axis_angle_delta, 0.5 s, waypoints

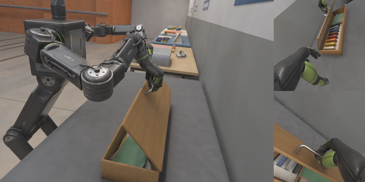R 481 -118 1037, -4 0 -100, 99 -15 -4, 0, tips 16 43 124, 23 51 125, 6 50 123, -10 43 55, -22 42 51. L 430 396 1044, 7 -7 -100, -52 85 -10, 78, tips 15 0 125, 24 -93 126, 6 -93 125, -10 -40 66, -22 -39 59. Base. Camera 444 -906 1357, -4 92 -39, 99 7 7

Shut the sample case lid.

right position: -3.8 0.7 -2.7; rotation: 0.06 -1.00 0.05 0.7; thumb: 0.3 1.2 -0.4; index: -0.2 -0.7 -0.3; middle: 0.0 -0.4 -0.2; ring: 0.0 -0.1 0.0; little: 0.1 0.0 0.0
left position: 0.0 0.0 0.0; thumb: 0.0 -0.1 0.0; index: 0.0 0.0 0.0; middle: 0.0 0.0 0.0; ring: 0.0 0.0 0.0; little: 0.0 0.0 0.0
base: 0.0 0.0 0.0
